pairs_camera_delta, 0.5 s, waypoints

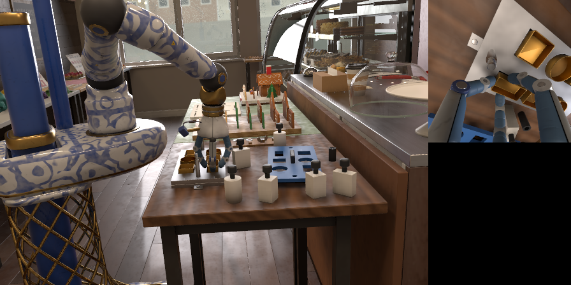R -4 64 1122, 0 94 34, 1 -34 94, 28, tips 0 -16 146, 21 12 146, -21 13 146. Base. Camera 411, -7 -96 -27

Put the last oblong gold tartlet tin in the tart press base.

position x=-2 y=+4 z=+4 rotation rx=-2.8 ry=+1.5 rz=-4.5 grip=-15 thumb thumb_x=+0 thumb_y=+4 thumb_z=-2 index index_x=-14 index_y=-4 index_z=-6 middle middle_x=+14 middle_y=-5 middle_z=-5 | base forward=+0 left=+0 turn_left=+0.0
